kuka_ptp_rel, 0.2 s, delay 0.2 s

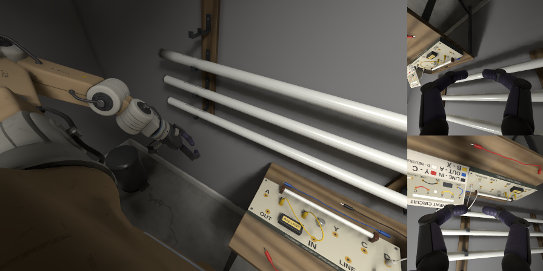R joints 22 95 -44 139 -30 -22 5, 345 -347 1012, 58 27 -77, -42 91 0, 25, tips 0 -21 130, 0 21 131. L joints 12 98 -37 139 -25 -22 5, 343 349 1011, 58 -27 -77, 42 91 0, 24, tips 0 21 130, 0 -20 130. Torso joints 587. Base. Head 44 44. Camera 75 57 1460, 52 49 -70, 69 -72 0

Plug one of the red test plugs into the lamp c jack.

R: PTP_REL {A1 -0.08, A2 0.13, A3 -0.21, A4 -0.45, A5 0.44, A6 0.46, A7 -0.36}
R: GRIP(24.4)
L: PTP_REL {A1 0.09, A2 -0.50, A3 0.58, A4 0.18, A5 -0.98, A6 -0.37, A7 0.43}
L: GRIP(24.0)
SET_base({forward -4.1, left 27.7, turn_left 3.04})
